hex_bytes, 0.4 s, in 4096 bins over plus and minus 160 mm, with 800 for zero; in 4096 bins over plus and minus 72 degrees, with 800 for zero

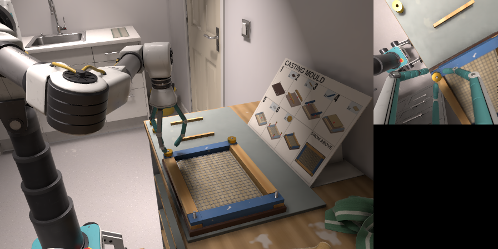R -92 521 855, 0 100 0, 72 0 -70, 43, tips 0 -28 199, 24 14 199, -24 14 199. Base. Camera 1459, -3 47 88, 100 6 0

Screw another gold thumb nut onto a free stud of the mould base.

9BF59B7888037FF34FC09800800800800800800800800800800800800
